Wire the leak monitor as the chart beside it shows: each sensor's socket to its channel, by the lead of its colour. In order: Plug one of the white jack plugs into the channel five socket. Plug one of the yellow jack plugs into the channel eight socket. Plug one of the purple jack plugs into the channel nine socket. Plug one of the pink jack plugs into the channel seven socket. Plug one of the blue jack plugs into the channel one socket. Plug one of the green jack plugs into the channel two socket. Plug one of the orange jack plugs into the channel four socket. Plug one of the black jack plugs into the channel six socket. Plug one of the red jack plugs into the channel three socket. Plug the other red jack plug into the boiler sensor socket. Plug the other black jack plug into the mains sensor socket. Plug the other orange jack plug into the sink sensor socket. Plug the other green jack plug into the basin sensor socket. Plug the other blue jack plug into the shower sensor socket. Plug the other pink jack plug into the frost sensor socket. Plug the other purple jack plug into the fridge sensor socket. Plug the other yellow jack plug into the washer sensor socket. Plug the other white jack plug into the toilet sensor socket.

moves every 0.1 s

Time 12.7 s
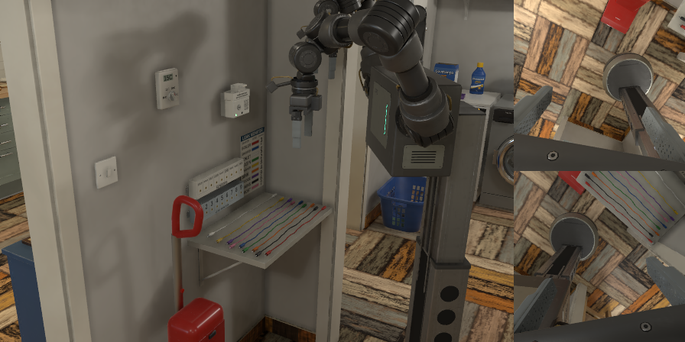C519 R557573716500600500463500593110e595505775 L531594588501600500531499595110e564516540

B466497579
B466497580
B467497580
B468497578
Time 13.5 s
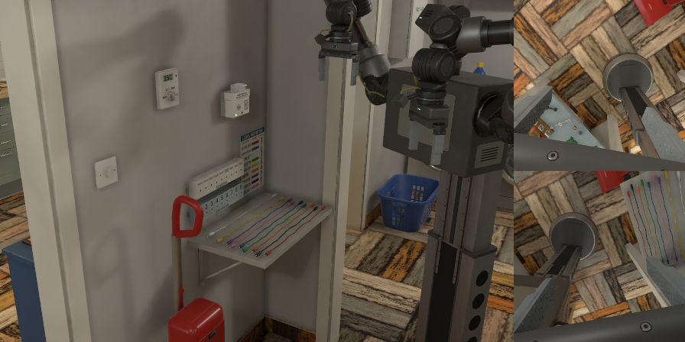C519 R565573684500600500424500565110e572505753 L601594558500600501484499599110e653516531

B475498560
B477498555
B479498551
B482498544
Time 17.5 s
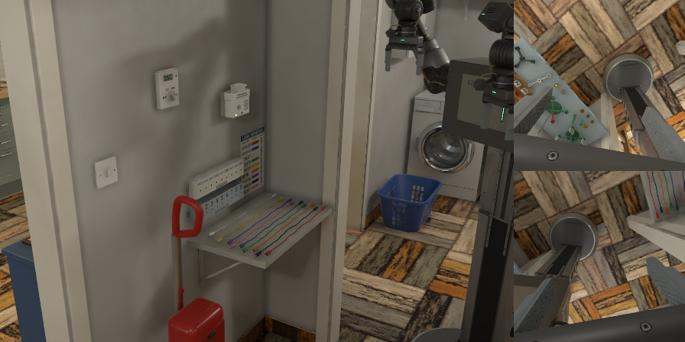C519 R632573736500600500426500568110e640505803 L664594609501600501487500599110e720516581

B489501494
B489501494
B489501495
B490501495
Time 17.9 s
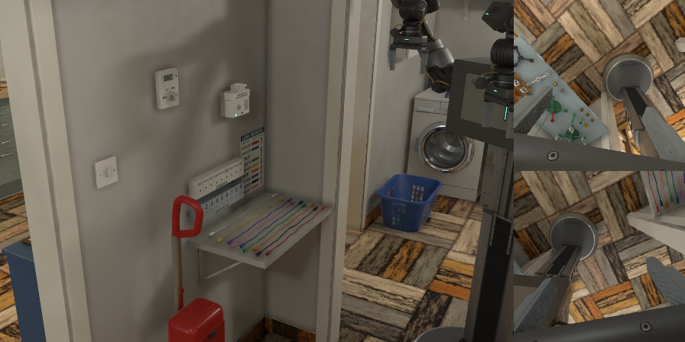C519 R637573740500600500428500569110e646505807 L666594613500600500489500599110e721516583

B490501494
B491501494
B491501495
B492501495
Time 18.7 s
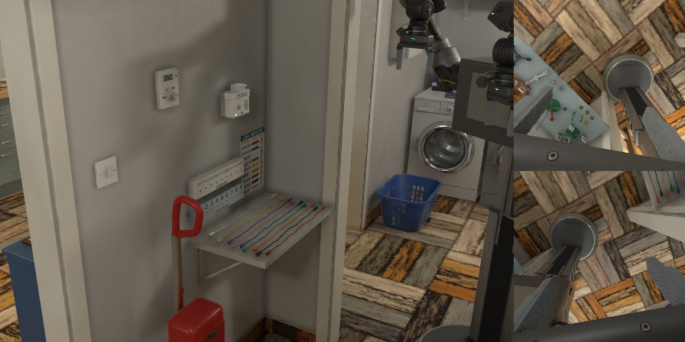C519 R645573746500600500430500571110e656505813 L670594618500600500492500600110e724516586

B495501496
B496501497
B497501497
hold
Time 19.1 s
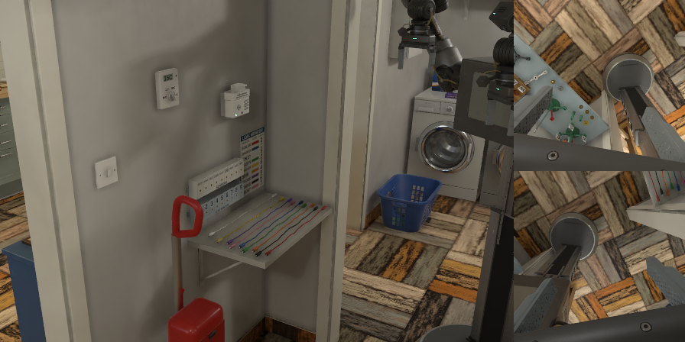C519 R646573747500600500430500572110e658505814 L671594619500600500493500600110e725516587

B499501498
hold
hold
hold
B500500500
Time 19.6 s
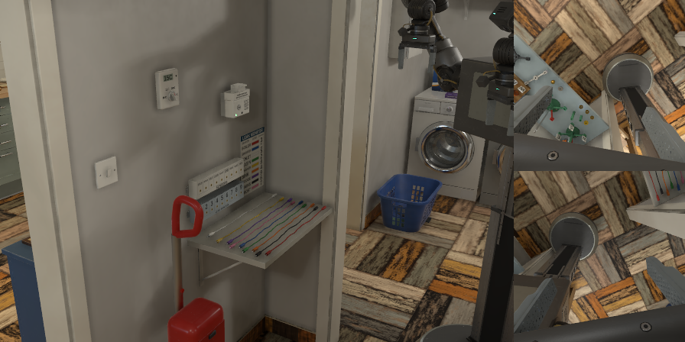C519 R646573748500600500430500572110e659505814 L670594619500600500493500600110e725516587

hold
hold
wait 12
B504500495
B514500481
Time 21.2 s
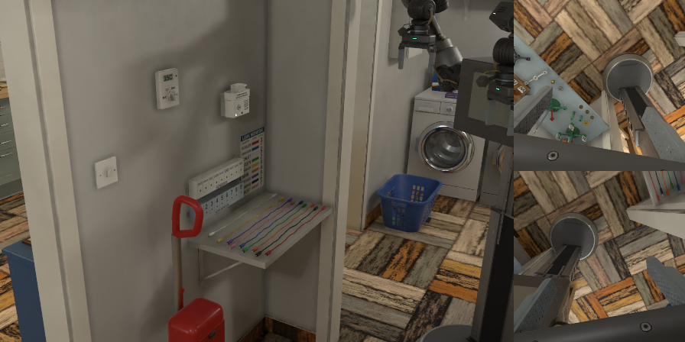C519 R646573747500600500430500572110e658505814 L670594619500600500493500600110e724516587

B528499461
R494501499 L493502499 B538498442
B541497436
B538497442
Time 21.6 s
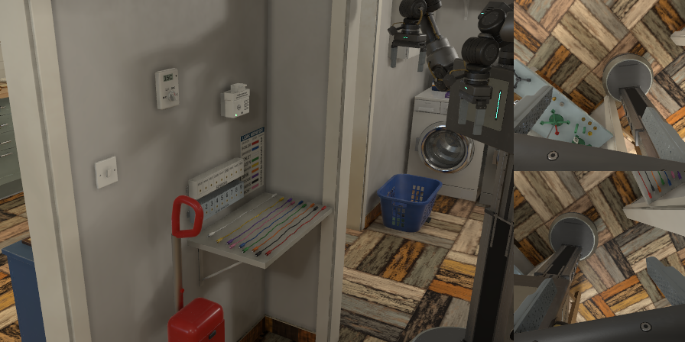C519 R637572753500600500440499580110e658505818 L644595622500600501506499600110e694516585

B528498457
B514499476
L514496500 B504499488
R515497498 B500499491
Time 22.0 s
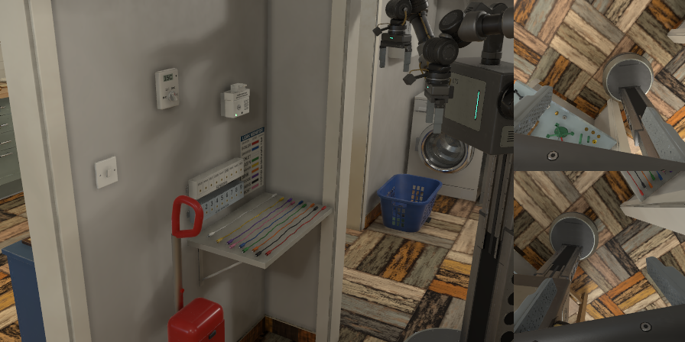C519 R631573759501600500448500585110e660505821 L626595628502600500514500599110e675516586

B501499485
B502499475
R490503502 B503499466
B504499458
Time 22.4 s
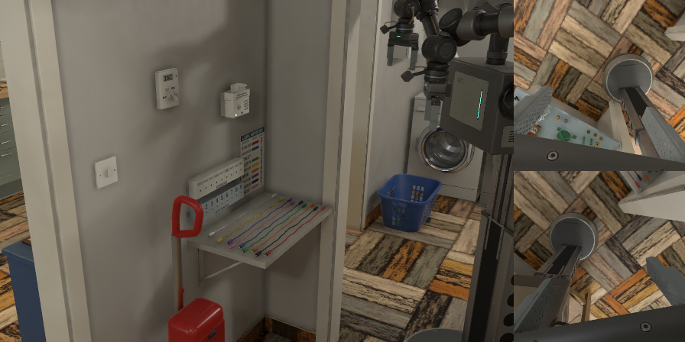C519 R637572764500600501454499589110e667505825 L623594634500600501522499598110e665516589

B505499451
L504498503 B505499444
B505498437
B506498433
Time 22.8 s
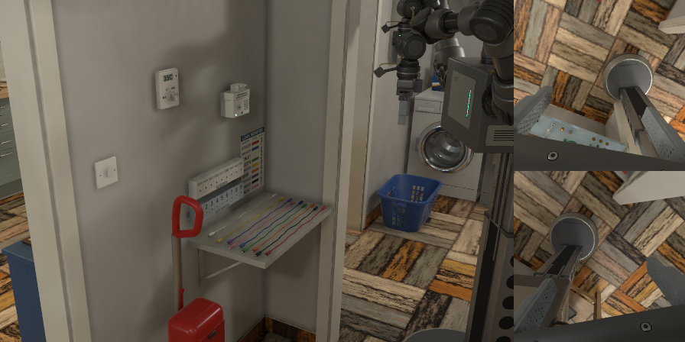C519 R643573775500600500467500595110e685505831 L610594649501600500536500593110e643516599

B506498430
B506498426
R498500501 B507498422
B507498420
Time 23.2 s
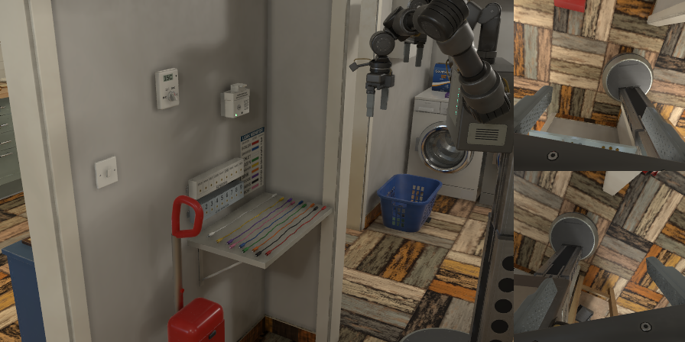C519 R657573791500600500492500600110e710505834 L593595677501600500558499581110e616516618

B507498420
B507498418
B507498420
B506498422
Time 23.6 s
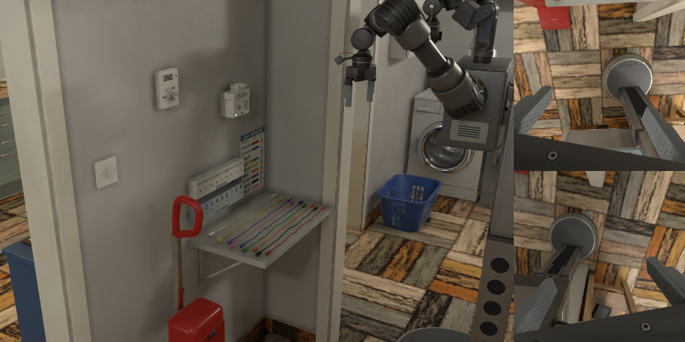C519 R677573802500600500517500599110e738505831 L586594707501600500576500564110e593516645

B506498424
B506498429
B505498434
B504498438
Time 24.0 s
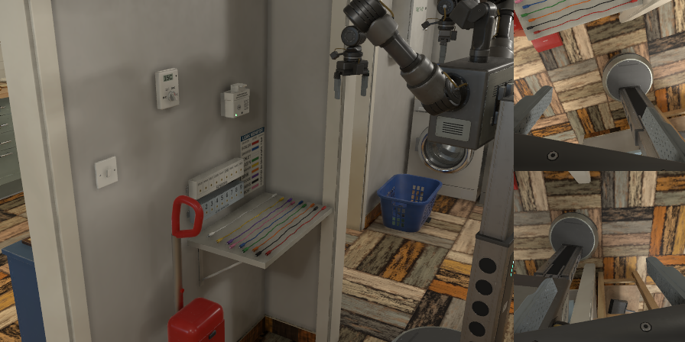C519 R695573808500600500539500592110e761505823 L585594736501600500589500546110e578516673

B504498442
B504498449
B503498456
L499500499 B502498463
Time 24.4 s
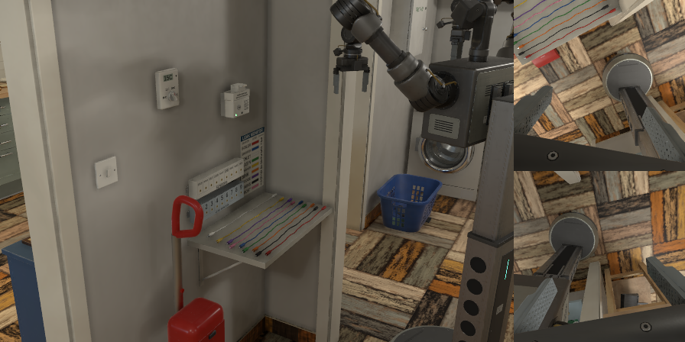C519 R709573810500600500553500585110e776505813 L589594756501600500595500531110e572516696

B502498470
B501498478
B501498487
R499500499 L499500498 B501498494
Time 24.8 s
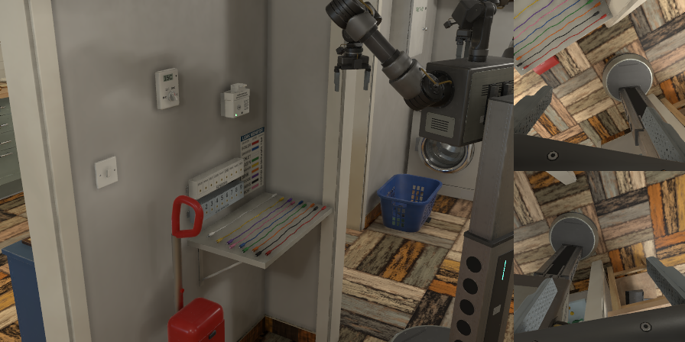C519 R715573810500600500559500581110e782505809 L592594764500600499597500524110e570516705

B508498502
R498500500 B520498509
B534499519
B546500531
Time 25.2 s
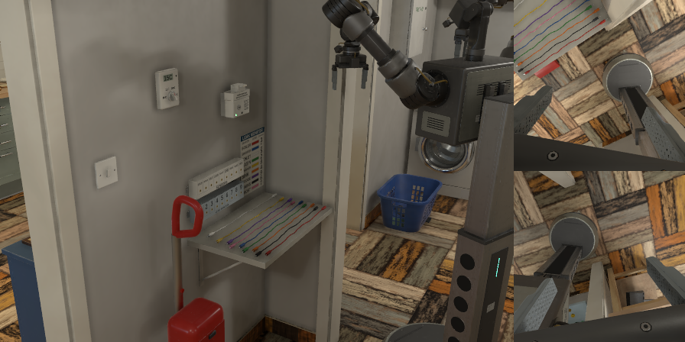C519 R712572814500600501559499581110e778505815 L589594769500600500597500524110e566516712

L494503507 B554501534
B560502535
B562502535
B560503532
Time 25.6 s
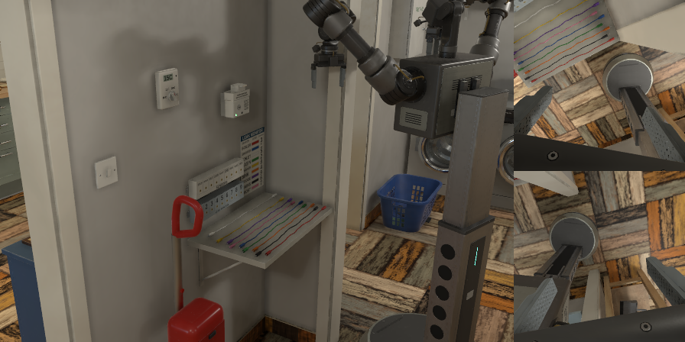C519 R688573838500600500553500585110e756505842 L569595783501600499595500531110e552516722

B554503529
B547503524
B535502517
L503499498 B523502512
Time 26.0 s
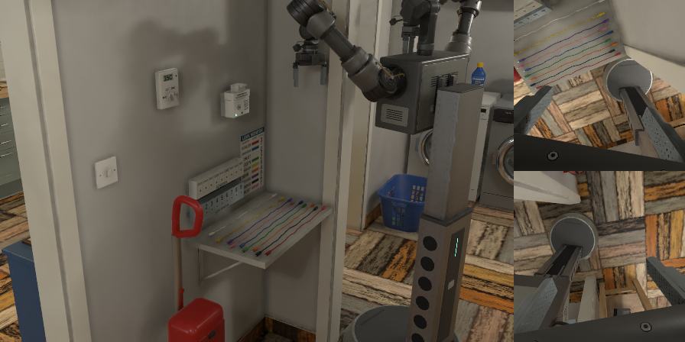C519 R668573855500600500547500588110e736505862 L553595792501600499593499537110e541516730

hold
hold
hold
hold
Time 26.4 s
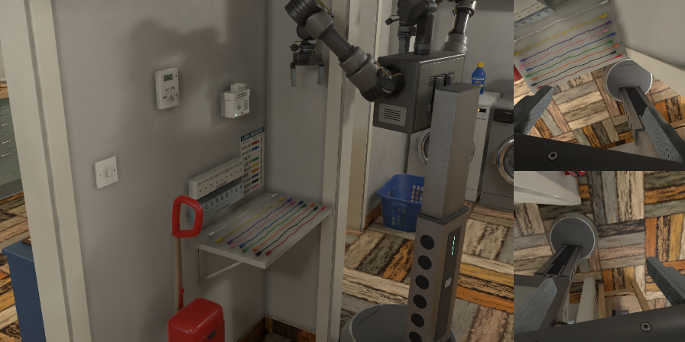C519 R666573855500600500546500589110e733505865 L552594791501600500592499539110e540516730

hold
hold
hold
hold
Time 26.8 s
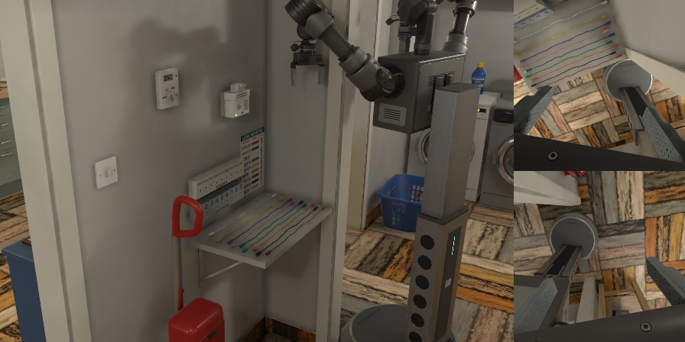C519 R666573856500600500546500589110e734505864 L552595792501600500592500538110e540516730

hold
hold
hold
B500500500
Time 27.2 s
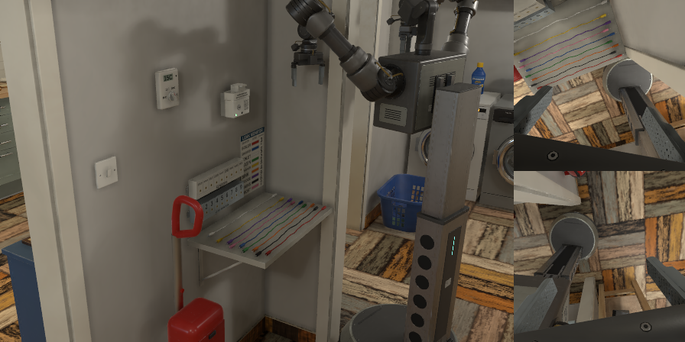C519 R667572855500600500546500589110e734505864 L553594791500600500592500538110e540516730

L498501502
L498503503501500499500
L499506504502501499500
L500509506503501498500e489512503
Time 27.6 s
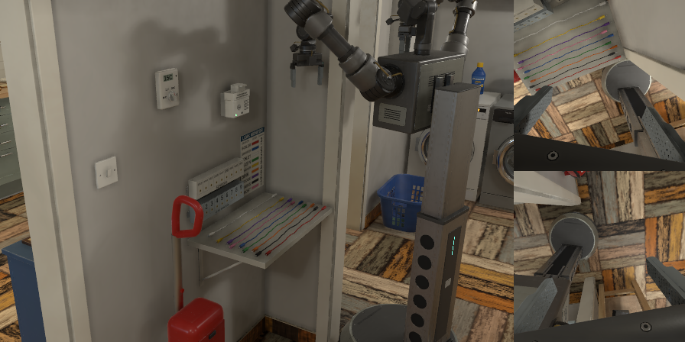C519 R667573855500600500546500589110e734505864 L552596793501600501593498538110e539517730

L499512509503501497500e485517504
L497515512504501496500e482521504
L495519514505501496500e480525503
L495521516507501496500e478529502
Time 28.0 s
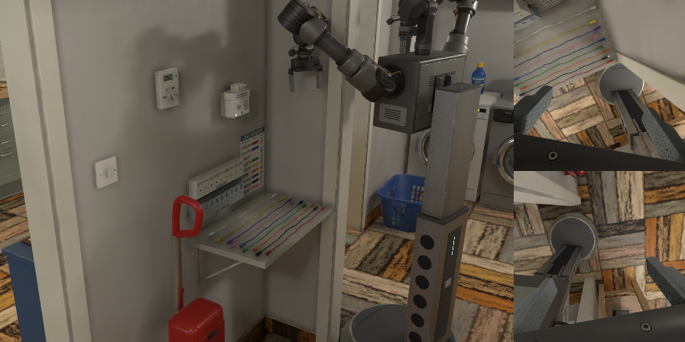C519 R667573855500600500546500589110e734505864 L551601797506600506593492536110e532525732

L495524516508500495500e477534501
L494525516508499495500e477537499
L493527515509497495500e478541497
L491529515509496495500e478545494
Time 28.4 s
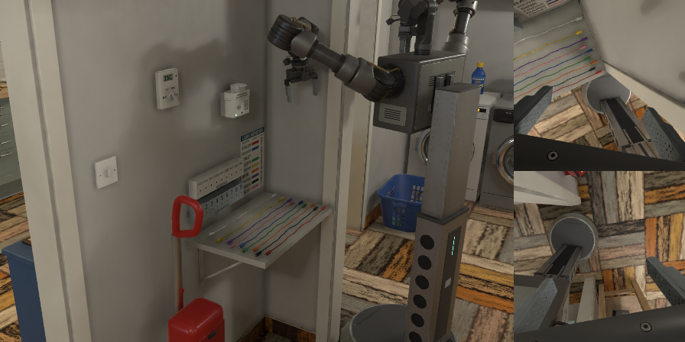C519 R667573855500600500546500589110e734505864 L549611804513598517591481536110e523539733

L488531513509495495500e480548491
L485533511509493495500e483548487
L483534507509491496500e486549483
L480535503509489497500e489550479
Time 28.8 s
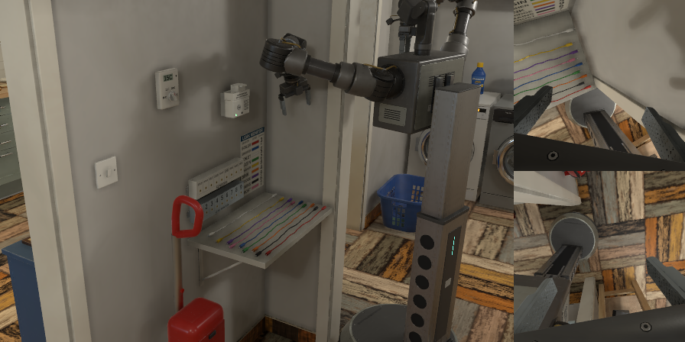C519 R667573855500600500546500589110e734505864 L543625809518594530586470542110e516559729

L477536498508487498500e493549477
L474537493506486499500e496547474
L472538488504485500500e499544473
Re500500499 L470539482503484501500e503540470
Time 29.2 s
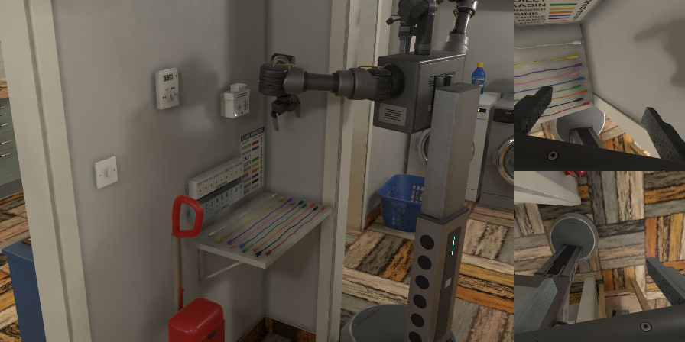C519 R667573855500600500546500589110e734505864 L533640807513590541576465555110e513578719

L468538476502484503500e506533469
L467538468500483504500e509530467
L467535463498483505500e511527466
L468533458497484506500e512520468
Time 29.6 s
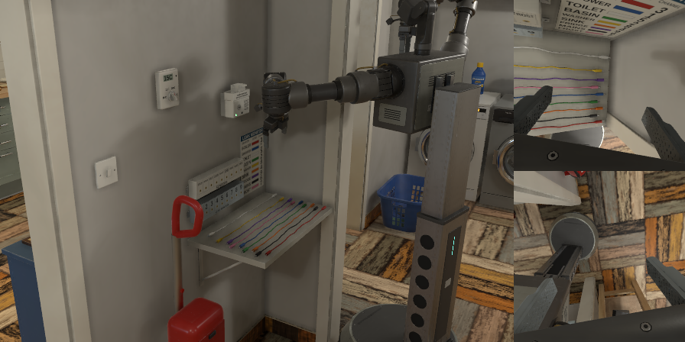C519 R667573855500600500546500589110e734505864 L521653797501590543565467569110e516591706

L469530456496485507500e513515469
L471527454494486507500e512510471
L473523453493487508500e512506473
L475520453493488508500e512505475
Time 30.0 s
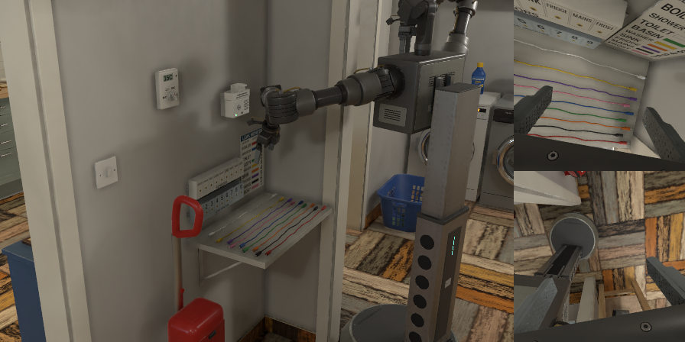C519 R667573855500600500546500589110e734505864 L506666777482592534550479584110e521595694

L478516454493490508500e512502477
L481512458493491507500e510500480
L483508462494492506500e509498484
L486506467494494505500
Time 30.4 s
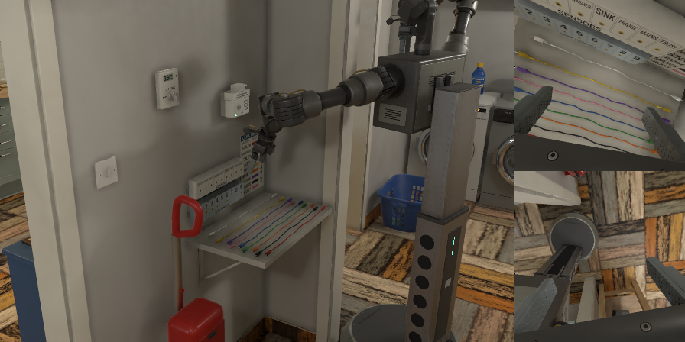C519 R667573855500600500546500589110e734505864 L498672760469592522540491591110e525595685

L489504473495495505500
L491503479496496504500
L494502484497497503500
L497500491498499502500
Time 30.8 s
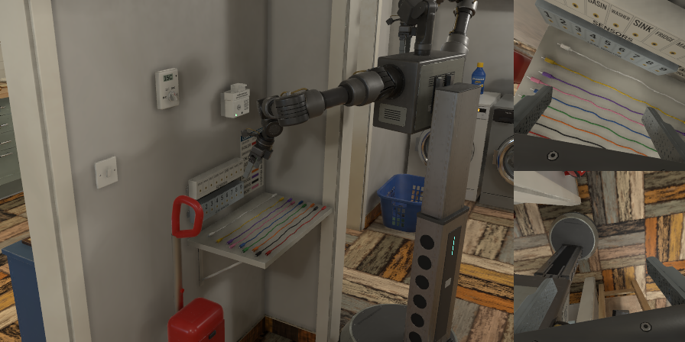C519 R667573855500600500546500589110e734505864 L494673751463592516535498594110e527594682

L499500496
hold
hold
hold
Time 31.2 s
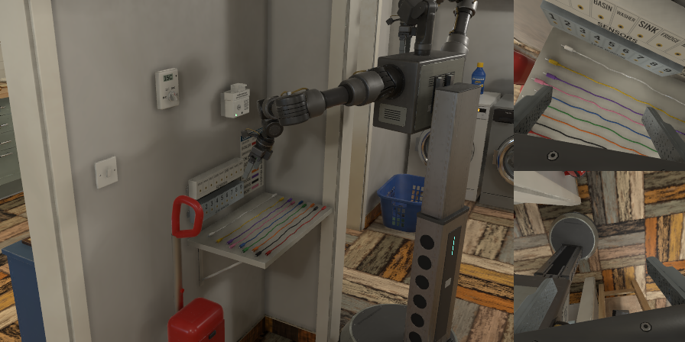C519 R667573855500600500546500589110e734505864 L493673749462591514535500594110e527593681

L493510498501496501484
L485522496501492503460
L478534493502488505460
L474539492503486506460
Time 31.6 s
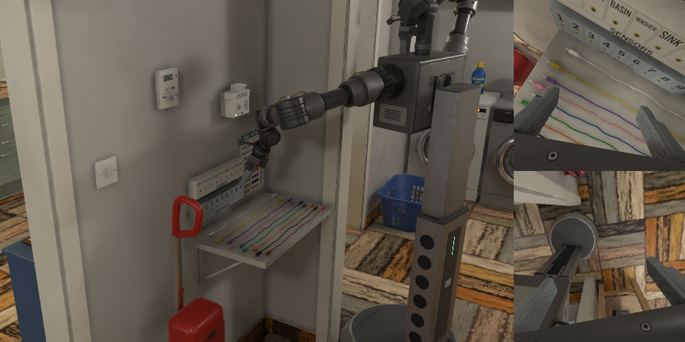C519 R667573855500600500546500589110e734505864 L488680748457590512526499597094e527597682

L471543490503485506460
L471543490503485506460
L472543489503485507468
L472543490502485507500
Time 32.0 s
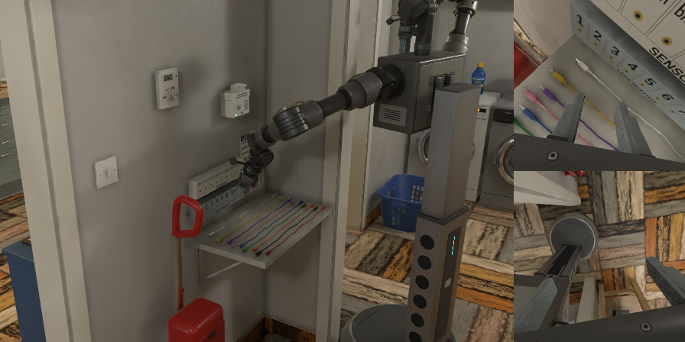C519 R667573855500600500546500589110e734505864 L475700744447585505502496600034e527607687

L472543490502484507500
L472543490502484507500
L473542490501485507500
L475542491501486507500
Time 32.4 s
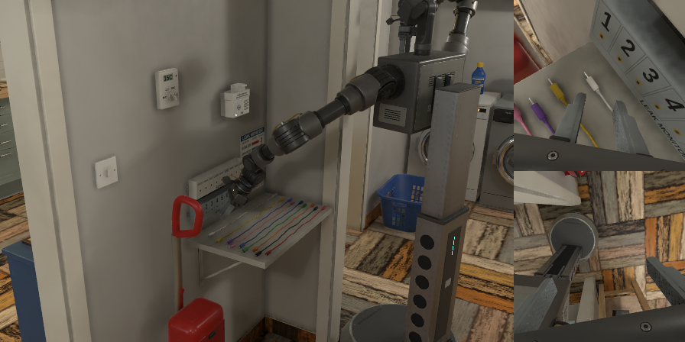C519 R667573855500600500546500589110e734505864 L463717740440580494481493598034e528621695

L480536492500487506500
L486527494500490505500
L493515498
L498506500
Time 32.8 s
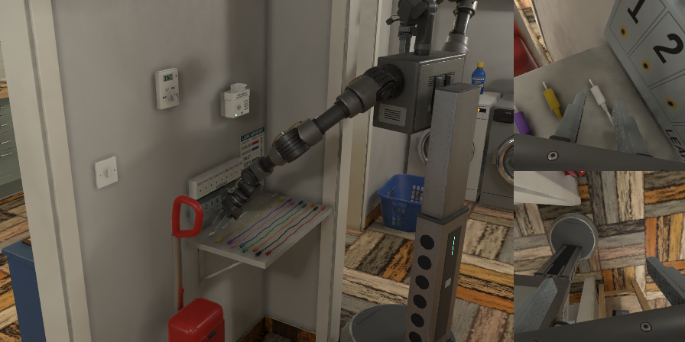C519 R667573855500600500546500589110e734505864 L458727738437577487471492595034e530631705

hold
hold
hold
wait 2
L499500501
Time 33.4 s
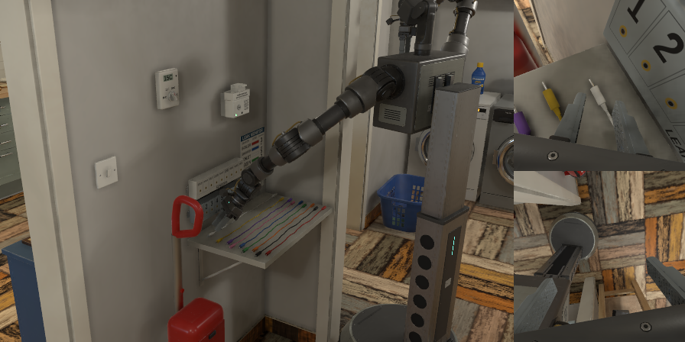C519 R667573855500600500546500589110e734505864 L458727738437576488471491595034e531631705

hold
hold
hold
L497503499500502500500
L493507498500505500500
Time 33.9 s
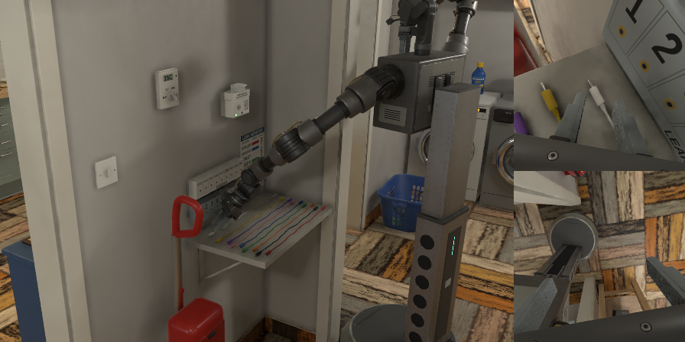C519 R667573855500600500546500589110e734505864 L457728738437576488472491596034e531632705

L490510497500507500500
L489511497500506501500
L490511497
L493510498500501500500
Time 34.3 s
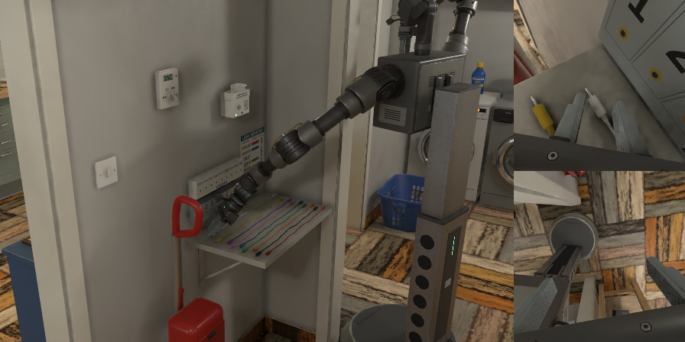C519 R667573855500600500546500589110e734505864 L453732737435576493479491597034e531634709

L495507499
L497504500
hold
hold
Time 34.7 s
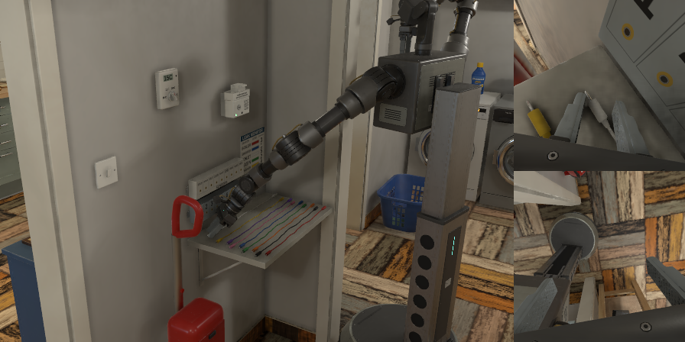C519 R667573855500600500546500589110e734505864 L452734737436576493479491597034e532636711

hold
L499501500500500500466
hold
hold
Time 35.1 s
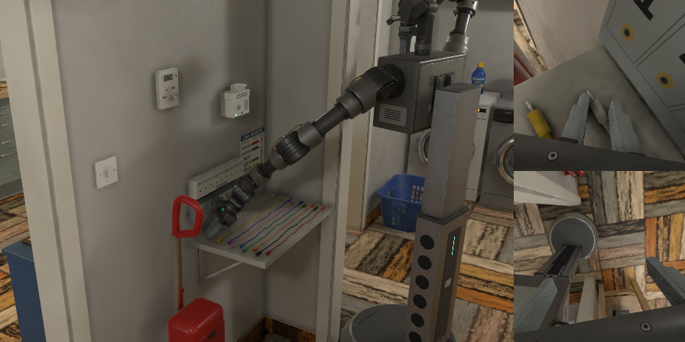C519 R667573855500600500546500589110e734505864 L452734737436576493479492597024e532636711

hold
hold
hold
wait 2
L500501499500501500510
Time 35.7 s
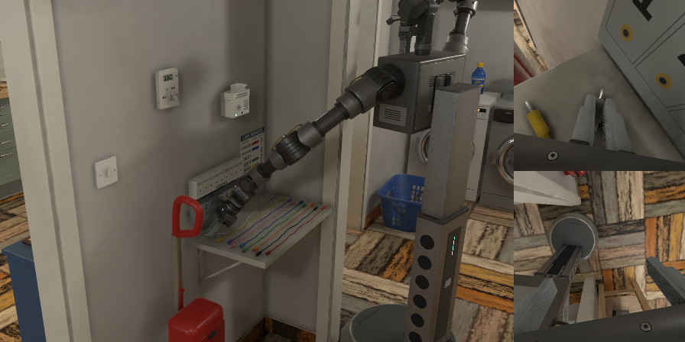C519 R667573855500600500546500589110e734505864 L452734737436576493479491597010e532636711

hold
L500501499500500500500
hold
hold
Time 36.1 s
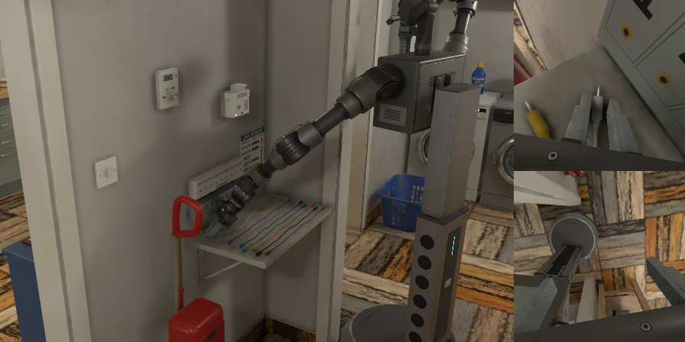C519 R667573855500600500546500589110e734505864 L452734737435576493479491597020e532636711

hold
L502501500
L503501500500500500480
hold
hold
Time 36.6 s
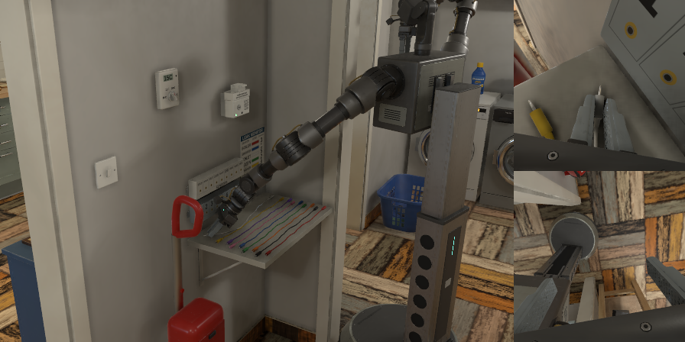C519 R667573855500600500546500589110e734505864 L452734736435576493479492597011e532636710

L501500502
hold
hold
hold
hold
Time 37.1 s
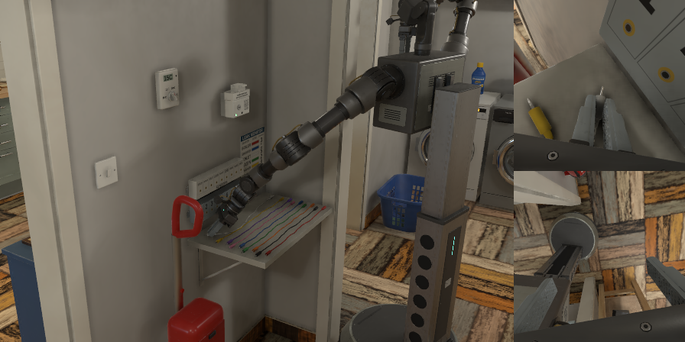C519 R667573855500600500546500589110e734505864 L453734737435576493479491597010e532636710

L503487499500502500500
L508474498500506500500
L515463496499511500500
L522460496498516499500
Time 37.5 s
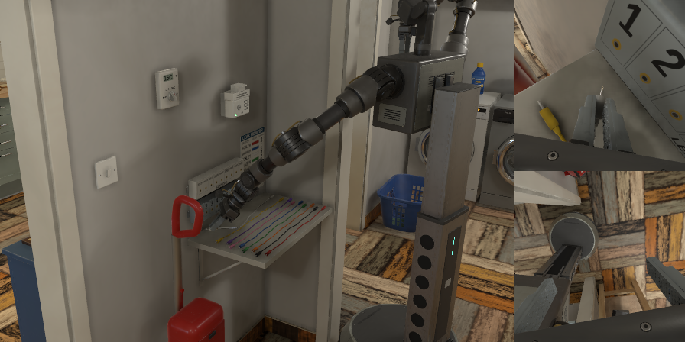C519 R666573855500600500546500589110e734505864 L455725736435576498487492599010e530628700

L525459499498518499500e497456459
L527462504498519499500e499458466
L529469515498519500500e500468476
L531476526498519500500
